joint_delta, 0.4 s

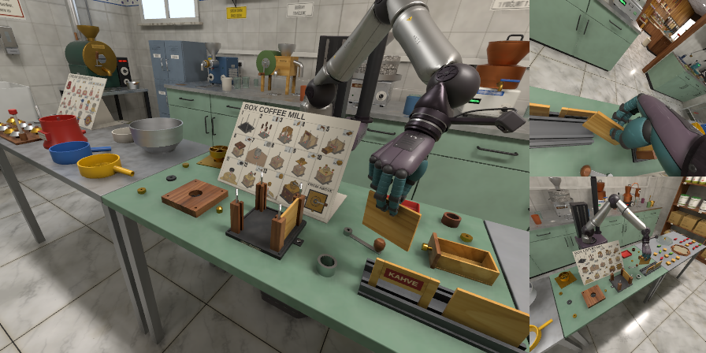R joints -59 43 -25 81 -24 47 84, 555 327 177, 0 0 -100, 90 -44 0, 2, tips 16 39 124, 24 56 125, 6 56 125, -10 40 61, -19 36 57. Torso joints 667. Base. Camera 1013 303 419, -78 -43 -45, -50 86 4

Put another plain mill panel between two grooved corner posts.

R530442429557526586574498t501508497i499496499m500496499r500500500l501501500 B500500500
